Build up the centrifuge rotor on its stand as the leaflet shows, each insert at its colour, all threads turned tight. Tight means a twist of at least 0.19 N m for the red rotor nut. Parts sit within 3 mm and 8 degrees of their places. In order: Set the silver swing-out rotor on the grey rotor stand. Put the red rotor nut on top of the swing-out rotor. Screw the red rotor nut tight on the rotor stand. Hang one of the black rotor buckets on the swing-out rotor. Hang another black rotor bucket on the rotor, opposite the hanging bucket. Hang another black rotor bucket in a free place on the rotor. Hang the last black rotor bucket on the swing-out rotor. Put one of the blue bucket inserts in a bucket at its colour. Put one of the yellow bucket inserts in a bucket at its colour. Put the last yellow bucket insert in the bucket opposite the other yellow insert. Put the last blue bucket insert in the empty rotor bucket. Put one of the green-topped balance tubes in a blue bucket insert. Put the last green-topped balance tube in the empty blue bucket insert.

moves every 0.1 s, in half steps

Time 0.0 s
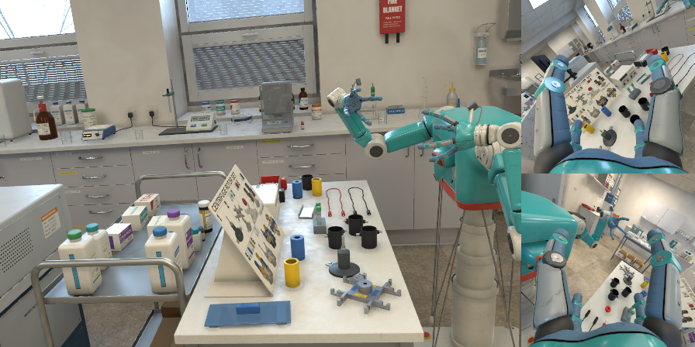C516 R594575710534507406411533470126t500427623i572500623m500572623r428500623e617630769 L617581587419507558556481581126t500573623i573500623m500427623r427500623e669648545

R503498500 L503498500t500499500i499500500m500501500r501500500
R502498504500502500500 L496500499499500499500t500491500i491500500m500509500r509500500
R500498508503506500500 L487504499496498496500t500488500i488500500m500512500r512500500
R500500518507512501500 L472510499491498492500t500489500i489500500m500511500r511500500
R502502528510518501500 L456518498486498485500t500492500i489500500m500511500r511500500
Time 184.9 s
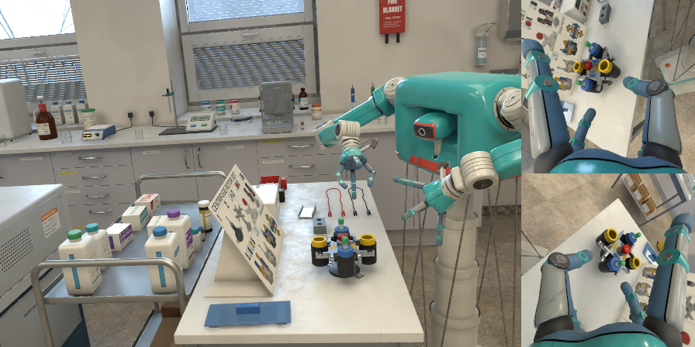C516 R567619606500565424400500500060t500463623i594500610m500537623r408500612e558601716 L591618540450564559576500565059t500536623i595500610m500464623r404500609e680554487

hold
hold
hold
hold
hold
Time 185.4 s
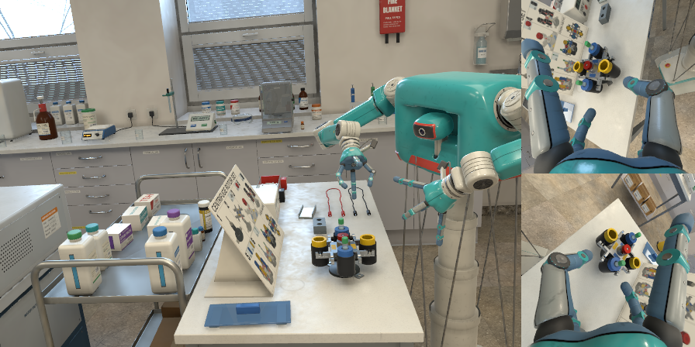C516 R567619606500565424400500500060t500463623i594500610m500537623r408500612e558601716 L591618540450564559576500565059t500536623i595500610m500464623r404500609e680554487

done
